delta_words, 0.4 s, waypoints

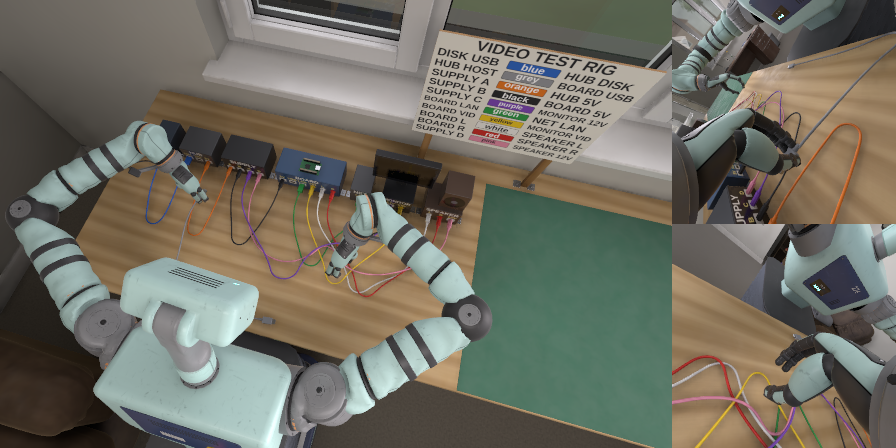R 7 940 268, 0 100 0, -74 0 -67, 30, tips 13 18 104, 20 60 105, 6 61 105. L -388 937 465, 2 100 2, -79 1 62, 9, tips 13 -27 105, 20 -48 105, 6 -50 106. Base. Camera 1792, -1 93 38, 100 1 0

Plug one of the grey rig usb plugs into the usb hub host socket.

R right 0 tipaway 0 open 1t500500500i500500500m500500500 L left 52 down 30 away 77 tipaway 1 ccw 16 close 9t501478492i498509496m499512494 B500500500
